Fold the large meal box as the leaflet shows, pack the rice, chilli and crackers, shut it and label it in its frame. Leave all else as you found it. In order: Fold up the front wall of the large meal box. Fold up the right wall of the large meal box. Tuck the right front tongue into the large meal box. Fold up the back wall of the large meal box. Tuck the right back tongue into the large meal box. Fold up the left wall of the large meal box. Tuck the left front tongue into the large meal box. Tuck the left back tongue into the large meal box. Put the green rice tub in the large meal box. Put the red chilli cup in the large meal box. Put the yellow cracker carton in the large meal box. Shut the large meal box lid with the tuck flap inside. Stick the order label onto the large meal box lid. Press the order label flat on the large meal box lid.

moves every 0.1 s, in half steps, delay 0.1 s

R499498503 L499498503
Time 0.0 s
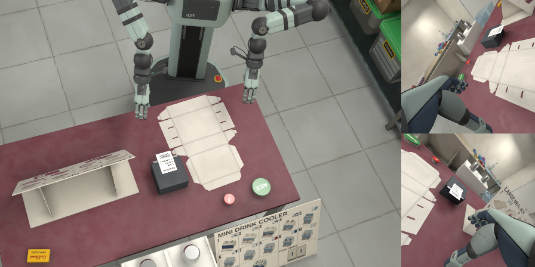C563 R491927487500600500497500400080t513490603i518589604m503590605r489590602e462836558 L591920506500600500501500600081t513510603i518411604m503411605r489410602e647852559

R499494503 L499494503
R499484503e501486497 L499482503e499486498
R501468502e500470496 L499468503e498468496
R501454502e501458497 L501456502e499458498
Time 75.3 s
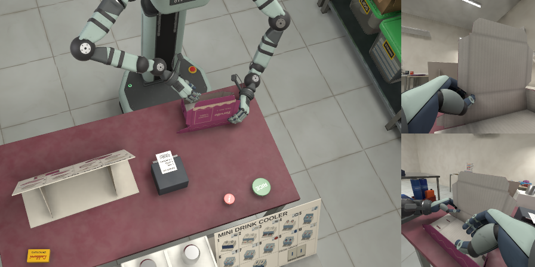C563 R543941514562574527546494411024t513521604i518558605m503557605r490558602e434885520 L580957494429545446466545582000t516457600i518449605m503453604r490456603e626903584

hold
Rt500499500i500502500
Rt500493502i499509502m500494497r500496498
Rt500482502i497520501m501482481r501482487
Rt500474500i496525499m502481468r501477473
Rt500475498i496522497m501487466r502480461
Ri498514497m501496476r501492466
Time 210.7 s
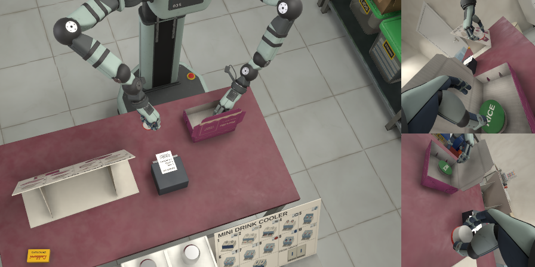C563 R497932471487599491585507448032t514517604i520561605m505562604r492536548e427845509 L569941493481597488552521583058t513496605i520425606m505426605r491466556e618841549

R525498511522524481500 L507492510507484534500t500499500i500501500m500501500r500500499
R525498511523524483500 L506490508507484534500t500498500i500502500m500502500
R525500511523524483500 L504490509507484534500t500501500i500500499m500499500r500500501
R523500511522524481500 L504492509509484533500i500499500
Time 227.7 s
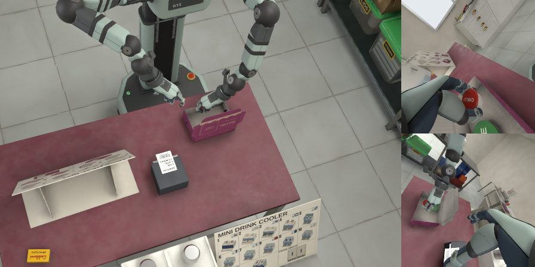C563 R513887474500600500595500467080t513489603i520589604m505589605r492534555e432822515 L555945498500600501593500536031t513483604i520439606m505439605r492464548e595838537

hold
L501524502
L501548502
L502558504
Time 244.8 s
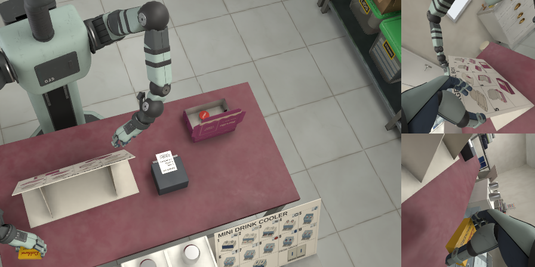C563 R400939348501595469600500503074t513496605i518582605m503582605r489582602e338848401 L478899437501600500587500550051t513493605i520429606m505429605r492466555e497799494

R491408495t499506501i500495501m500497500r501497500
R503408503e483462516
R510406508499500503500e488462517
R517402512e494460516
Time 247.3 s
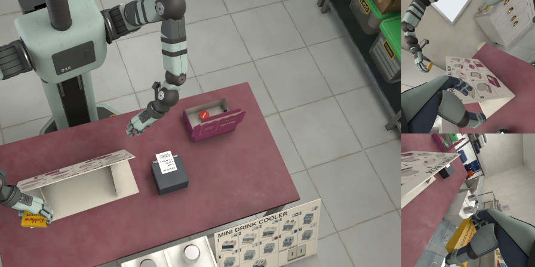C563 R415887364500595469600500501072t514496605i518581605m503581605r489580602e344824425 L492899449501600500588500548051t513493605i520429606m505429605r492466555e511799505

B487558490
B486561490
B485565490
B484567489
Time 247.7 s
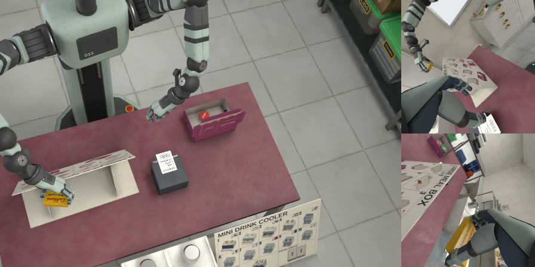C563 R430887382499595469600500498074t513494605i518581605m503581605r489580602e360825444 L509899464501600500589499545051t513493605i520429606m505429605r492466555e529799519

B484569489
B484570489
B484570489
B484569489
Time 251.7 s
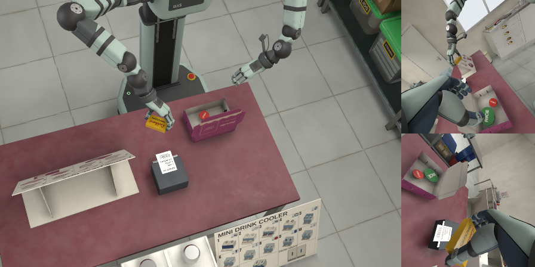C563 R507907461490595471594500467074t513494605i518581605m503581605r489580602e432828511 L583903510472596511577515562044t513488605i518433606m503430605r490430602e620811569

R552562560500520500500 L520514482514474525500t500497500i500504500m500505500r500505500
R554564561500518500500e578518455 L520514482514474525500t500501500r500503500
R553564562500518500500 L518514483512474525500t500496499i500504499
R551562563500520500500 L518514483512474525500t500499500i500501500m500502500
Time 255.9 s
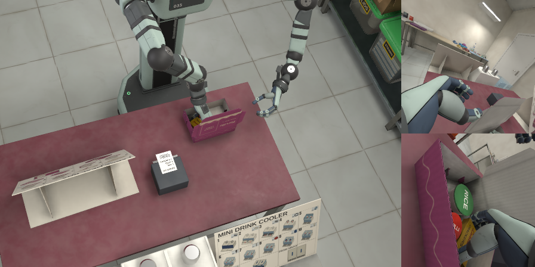C563 R550963487478595478571500430074t513494605i518581605m503581606r489581602e504862500 L602920487408524468465488593031t512482604i518439605m503439605r490438602e640860576

hold
R498500501t501499500i500501500m500502500r500502500
Rt500499500i500501500m500502500
hold
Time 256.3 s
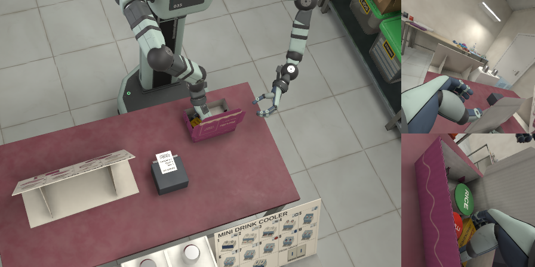C563 R550963487478595478571500430079t514492604i518584605m503583606r489582602e504862500 L602920487408524468465488593031t512482604i518439605m503439605r490438602e640860576

Ri500501500r500501500
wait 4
R496498502
hold
R498494501
R498480501
R498464501m500501500
R498450501i500502500m500502500r500503500
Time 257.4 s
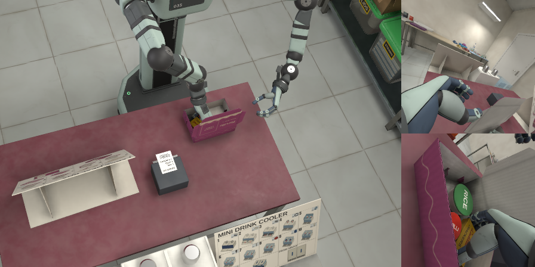C563 R550961487478595478571500430080t514492604i518584605m503584606r489583602e503859500 L602920487408524468465488593031t512482604i518439605m503439605r490438602e640860576

R496442502t499500500m500503499r500504500
R496432502
R496430502
R498452501e488474497
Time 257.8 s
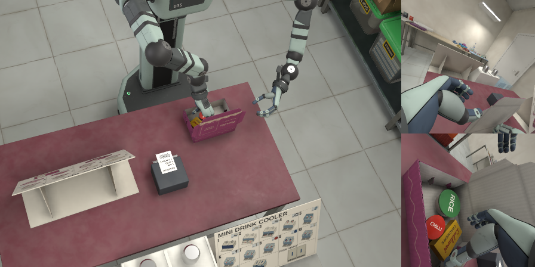C563 R550950487478595478572500430080t513492604i518587605m503586605r489586602e502852499 L602920487408524468465488593031t512482604i518439605m503439605r490438602e640860576

Re492496497
R496498502
hold
R496496506501502497500t500503500m500498500r500498500 L496500502
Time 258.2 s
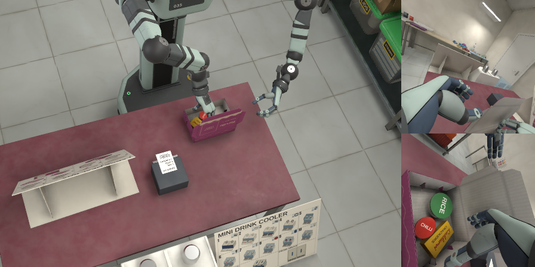C563 R550943487478595478571500430080t513492604i518586605m503587605r489587602e500848498 L602920487408524468464488593031t512482604i518439605m503439605r490438602e640860576

R492470526505508491500t500507500i500496500m500494500r500494500 L487500501497500497500
R489444543509512487500t500510500i500492500m500491500r500491500 L478502504495500498500
R506428541512514483500t499511500i500490500m500489500r500489500
R528426531512516483500t499511500i500490500m500489500r500489500
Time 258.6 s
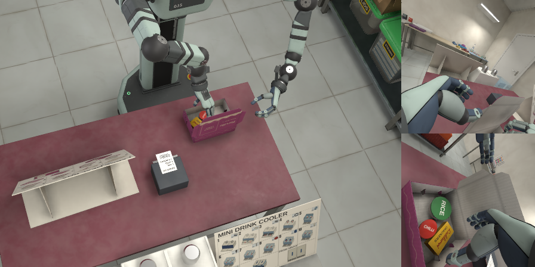C563 R549938492483597482568499427071t513498604i518582606m503582605r489582602e499844498 L600920487408524468464490593031t512482604i518439605m503439605r490438602e640861576

R543424522512516483500t500511500i500490500m500489500r500489500 L498498501499500498500
R549424519512516483500t500512500i500489500m500489500r500489500
R548424518512516483500t500510500i500489500m500489500r500493500
R547426516512514483500t500503500i500495500m500495500r500495500
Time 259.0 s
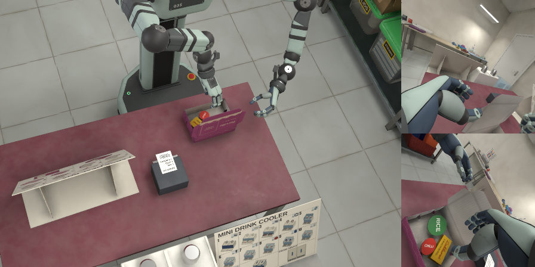C563 R558921497494600492558497419045t513511604i518569606m503568605r489568602e499834501 L600920487409524467464491593031t512482604i518439605m503439605r490438602e640861576

R546434503513514481500t500503500i500495500m500496500r500496500e496484506
R542448485513516481500m500499500
R536466459511516482500t501512498i500492498m500496499
R533480437511516482500t500501500i500499500m500499500
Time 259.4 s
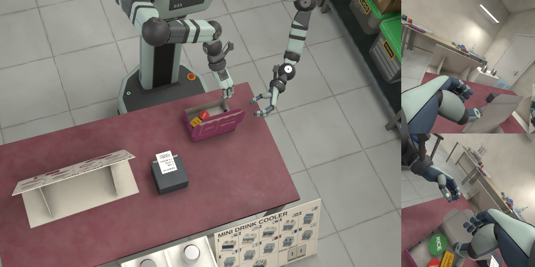C563 R569908498507600502548498412033t513516604i518562606m503562605r489562602e499829503 L600920487409524467464491593031t512482604i518439605m503439605r490438602e640861576

R530492422511516482500
R528498421510514484500
R516498449506508489500
R501498484
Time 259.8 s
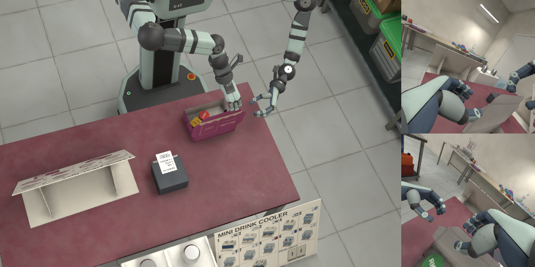C563 R577905481521597509537501407030t513518604i518561606m503561605r489562602e495834500 L600920487409524467464491593031t512482604i518439605m503439605r490438602e640861576

hold
hold
L496498502
hold
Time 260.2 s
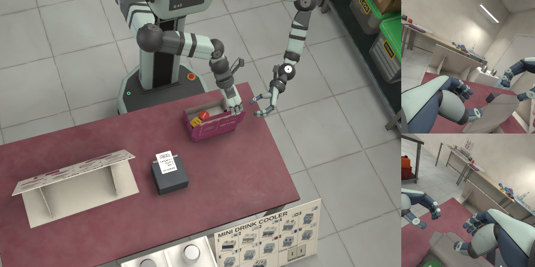C563 R577905480522597509537501407031t512517604i518561606m503561605r489562602e495834500 L600920487409524467464491593031t512482604i518439605m503439605r490438602e640861576

L497500499
hold
hold
L496498502
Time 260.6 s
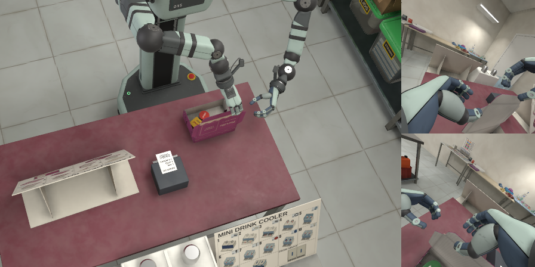C563 R577905480522597509537500407031t512517604i518561606m503561605r489562602e495834500 L600921487409524467464491593031t512482604i518439605m503439605r490438602e640861576

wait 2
R496502502 L480502496t500497500i500503500m500504500r500504500
R496506502 L462506489t500495500i500505500m500505500r500505500
R496508502 L452506487503498501500m500505500r500505500
R496506502 L455506488t500496500i500505500m500505500r500505500
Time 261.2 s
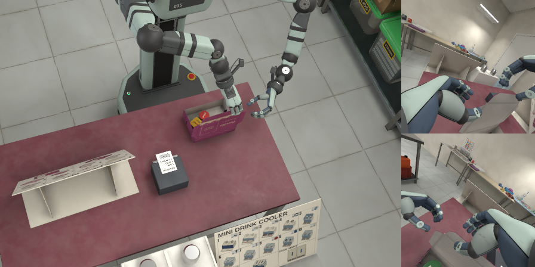C563 R577906480522597509537500407031t512517604i518561606m503561605r489562602e495834500 L596921486409524468465491593026t512480604i518441605m503441605r490441602e639862573

R495506503 L456506490t500498500i500502500m500501500
R495506504 L458506491t501494498i500503499m500502499r500506500
R497506503500502500500e503514497 L472504493t500499500i500501500m500502500r500502500
R496506502 Lt500497500i500504500m500505500r500504500
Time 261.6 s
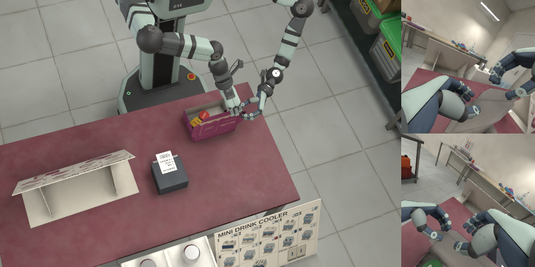C563 R577908480522597509537500407031t512517604i518561606m503561605r489562602e495835499 L587923483409524467464490593018t513476604i518446605m503445605r490446602e636863569

R496506502 Lr500506500
R495506503 Lt500497500i500504500m500505500
R495506503 L497498503t500496500i500505500m500505500r500506500
R495506503 Lm500505500r500506500
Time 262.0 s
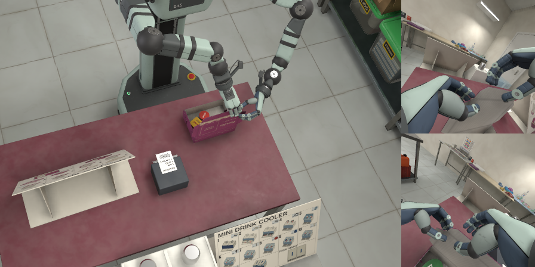C563 R577909480522597509536500407031t512517604i518561606m503561605r489562602e495837499 L586924482409524467464490593011t513474604i518449605m503450605r490452603e636863568

R496506502 Lt500497500i500505500m500505500
R496506502 Lt500496500i500505500m500505500
R496504502 L498502501t500501500i500505500m500504500r500501499
R495504504 L496504502t501492497i500504498m500502498r500503499
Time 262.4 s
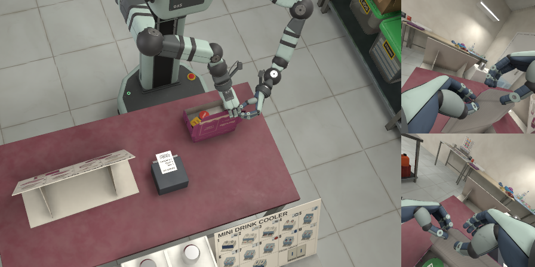C563 R576911481522597509536501407031t512517604i518561606m503561605r489562602e495838498 L586924483409524467464490593003t513471604i518455605m503456605r489457603e636863568

R492502512 L496504502t502481492i499509495m501504497r501504498
R488500521 Lt503471486i499513492m501506496r501505498
R488500526 Lm501507496r501506497
R488502527 Lm500508496
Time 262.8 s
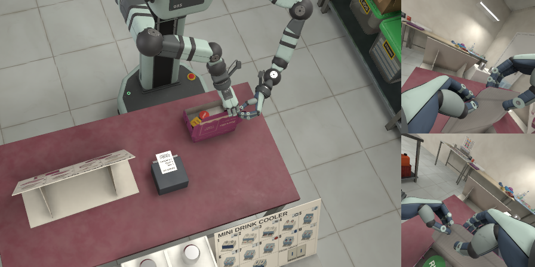C563 R575912483522597509536500407031t512517604i518561606m503561605r489562602e495838498 L586924482409524467464490593000t513468603i517459604m504457604r490457603e636864568

R489508525 Li500512494
R489516525 Lr501506497
R489522520r501499500 Lm501506496
R492526517r501499500
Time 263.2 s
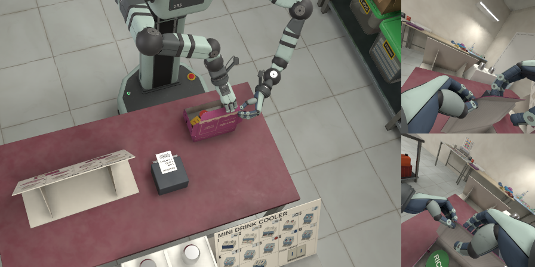C563 R573913487523597508536500407032t512517604i518562606m503563605r489562602e495837498 L586924483409524467464490593000t513468604i517460603m503458604r489457603e636864568

R493530510m500497500
R496530506r500498500
R497522503m500499500
R498508501
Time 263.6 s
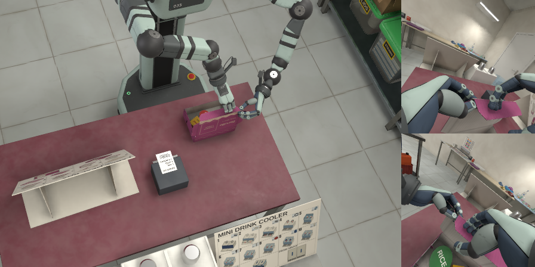C563 R573919489523597509536500407030t512517604i518561606m503560605r490560602e496840498 L586924482409524467464490593000t513468603i518460604m504458604r489457602e636864568

R496488502m500501500
R496472502m500502500r500502501
R499460494 Li498511494m500507497r502507497
R503458488r499502501e494488501
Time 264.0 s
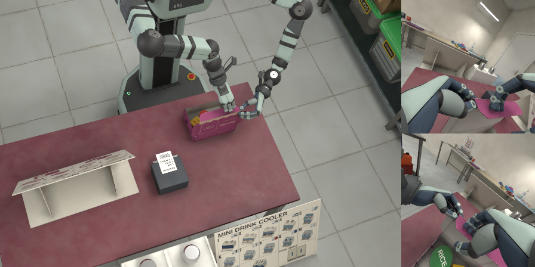C563 R573916489522597509536500407031t512517604i518561606m503561605r490560602e495839498 L586924482409524467464490593000t513467603i518460604m504458604r489457602e636864568

R504472489e496494500
R498490496
Rr500500499
hold
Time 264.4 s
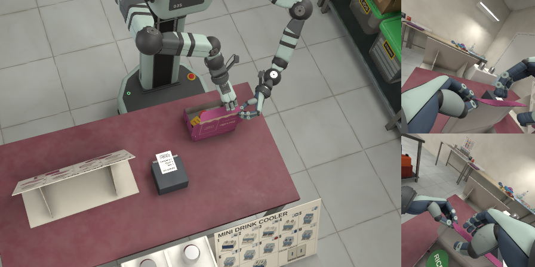C563 R574911487522597509536500407031t512517604i518561606m503562605r489562603e494836499 L586924482409524467464490593000t513467603i519459604m503458605r490457603e636864568

R493496499501500497500t500501500i500499500m500499500r501499499 Lt502480491i498508496m501505497r500505497
R465478485503504488500t500504499i500497499 Lt501493498i499503499m500502499r500502499
R433460474505506478500t501508499i500495499m500498500r500499500 Lt500501500i500499500m500499500r500499500
R417454468507506472500t500501500i500499500m500501500
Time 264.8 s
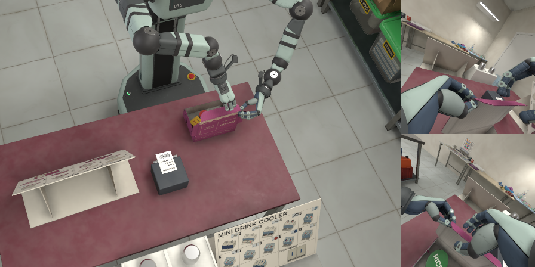C563 R571909486526596510535500406030t513518604i518560605m503561605r490561602e489836497 L586924483409524467464490593000t514468604i518459604m504458605r489457602e636864568

R416460466508506470500i500501500m500499500e362520493 Li501499500m500499500r500499500
R425482466508506470500e368540501 Lt499500500m500499500r500499500
R433506465509506472500m500499500e379556509 L502498504t500502500i501497500m500497500r500497500
R437532463509506472500 L518492510t499507500i500491500m500490500r500491499
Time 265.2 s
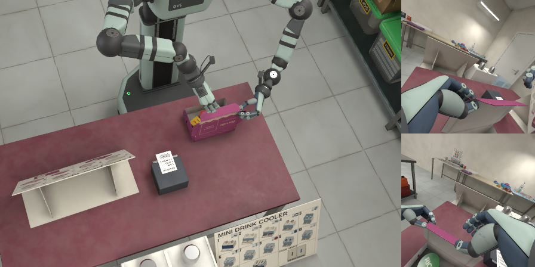C563 R555901479547588513530498405027t513520604i518559605m503560605r489560602e460839496 L586924483409524467464490593000t514470604i519458604m503456605r490455603e636864568

R441554463508508470500t500499500 L533484515t499511500i500487501m500487500r500488500
R444566464506508471500 L535482519497498495500t499511500i500486501m500487500r500491499
R446572463506508471500 L531488519499496489500t500507500i499490501r500491500
R446576463508506470500 L522496514502494481500t500502500
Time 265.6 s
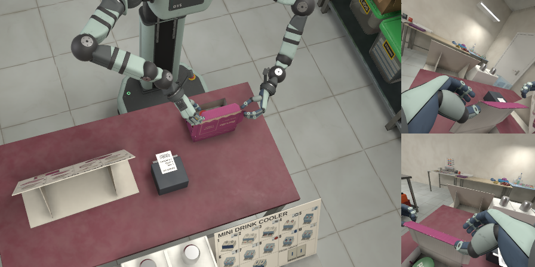C563 R542911471565575515525498403028t512519604i518560605m503560605r489560602e439854500 L591922485409525466463491592021t513479604i519446605m503444605r490445602e638862572

R449570466507506472500 L513504509505492472500e508470512
R467542480503504483500 L508508507507490468500i499499500r500499500
R489514494 L508510507506490466500
L508508507506490466500
